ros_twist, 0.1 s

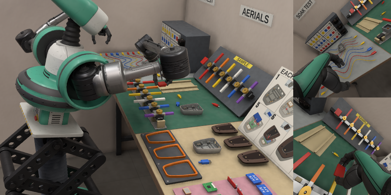R 502 0 99, -2 2 -100, 98 -18 -2, 34, tips 15 21 124, 24 70 125, 7 70 125, -10 43 56, -22 42 51. L 398 502 174, 0 0 -100, -97 23 0, 52, tips 15 -13 124, 24 -80 125, 7 -81 125, -10 -40 66, -22 -39 60. Base. Camera -244 -1181 670, 45 79 -42, 88 -48 4

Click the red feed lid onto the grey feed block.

right_twist: {linear: {x: -0.048, y: 0.224, z: 0.017}, angular: {x: 0.01, y: -0.04, z: -0.17}}
right_gripper: {position: 0.020}
right_thumb: {thumb_x: 0.000, thumb_y: 0.000, thumb_z: 0.000}
right_index: {index_x: 0.000, index_y: 0.000, index_z: 0.000}
right_middle: {middle_x: 0.000, middle_y: 0.000, middle_z: 0.000}
right_ring: {ring_x: 0.000, ring_y: 0.000, ring_z: 0.000}
right_little: {little_x: 0.000, little_y: 0.000, little_z: 0.000}
left_twist: {linear: {x: 0.000, y: 0.000, z: 0.000}, angular: {x: 0.00, y: 0.00, z: 0.00}}
left_gripper: {position: 0.053}
left_thumb: {thumb_x: 0.000, thumb_y: 0.000, thumb_z: 0.000}
left_index: {index_x: 0.000, index_y: 0.000, index_z: 0.000}
left_middle: {middle_x: 0.000, middle_y: 0.000, middle_z: 0.000}
left_ring: {ring_x: 0.000, ring_y: 0.000, ring_z: 0.000}
left_little: {little_x: 0.000, little_y: 0.000, little_z: 0.000}
cmd_vel: {linear: {x: 0.000, y: 0.000}, angular: {z: 0.00}}
